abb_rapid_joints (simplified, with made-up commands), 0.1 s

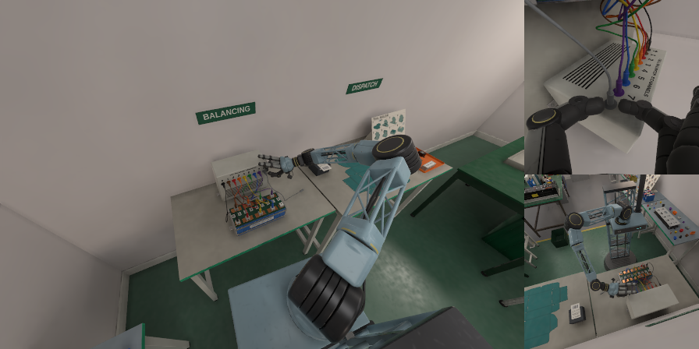R joints 63 71 51 93 19 46 -127, 766 -119 178, 31 84 -45, 0 48 88, 19, tips 0 -22 158, 30 124 157, 0 20 160, -30 124 157. Torso joints 601. Camera 17 176 955, 67 -23 -71, -33 -94 0
MoveAbsJ [62.8,71.5,50.8,92.6,18.6,46.4,-127.3], v10, fine, tool0;
g_MoveTo 19.1;
Set_thumb [0.0,-22.4,157.8];
Set_index [30.3,124.3,157.1];
Set_middle [0.0,20.0,159.8];
Set_ring [-30.3,124.3,157.4];
Set_torso [600.7];

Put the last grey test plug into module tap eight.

MoveAbsJ [64.2,69.5,49.3,92.3,19.0,48.9,-124.0], v200, fine, tool0;
g_MoveTo 19.2;
Set_thumb [0.0,-22.3,157.6];
Set_index [30.3,124.4,157.0];
Set_middle [0.0,20.1,159.7];
Set_ring [-30.3,124.8,157.1];
